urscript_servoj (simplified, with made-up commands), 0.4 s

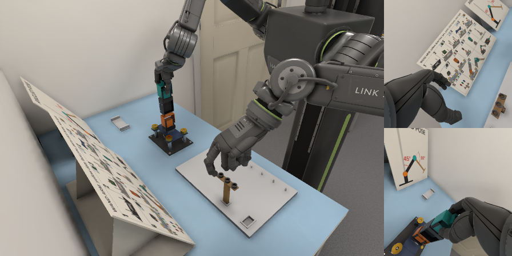R joints 131 -1 -137 89 111 -81 134, 526 -72 207, 0 -2 -100, 38 -92 2, 14, tips 14 26 104, 20 52 105, 6 52 105, -8 36 47, -18 35 43. L joints 131 82 -124 123 73 -64 44, 473 338 213, 0 0 -100, -100 0 0, 55, tips 12 -5 104, 20 -73 106, 6 -73 105, -8 -34 55, -18 -33 50. Torso joints 633. Base. Camera 634 656 557, -21 -79 -57, -96 29 -4
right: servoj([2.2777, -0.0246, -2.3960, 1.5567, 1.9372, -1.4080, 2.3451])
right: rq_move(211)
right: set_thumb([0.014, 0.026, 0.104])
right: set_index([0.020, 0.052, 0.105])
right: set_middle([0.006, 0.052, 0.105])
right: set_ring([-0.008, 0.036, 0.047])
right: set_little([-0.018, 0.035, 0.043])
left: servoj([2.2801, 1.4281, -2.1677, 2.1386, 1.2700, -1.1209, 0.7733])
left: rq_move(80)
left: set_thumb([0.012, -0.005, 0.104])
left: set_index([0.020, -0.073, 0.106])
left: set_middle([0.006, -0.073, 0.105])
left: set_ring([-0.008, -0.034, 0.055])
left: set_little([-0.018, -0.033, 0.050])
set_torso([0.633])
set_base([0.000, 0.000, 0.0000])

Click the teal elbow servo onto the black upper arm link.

right: servoj([2.2695, -0.0261, -2.3952, 1.5463, 1.9373, -1.4086, 2.3410])
right: rq_move(254)
right: set_thumb([0.017, 0.058, 0.089])
right: set_index([0.017, 0.038, 0.099])
right: set_middle([0.005, 0.038, 0.098])
right: set_ring([-0.008, 0.036, 0.046])
right: set_little([-0.018, 0.034, 0.044])
left: servoj([2.2788, 1.4215, -2.1678, 2.1315, 1.2740, -1.1192, 0.7720])
left: rq_move(78)
left: set_index([0.020, -0.074, 0.106])
left: set_middle([0.006, -0.074, 0.105])
set_torso([0.632])
set_base([0.000, 0.000, 0.0001])
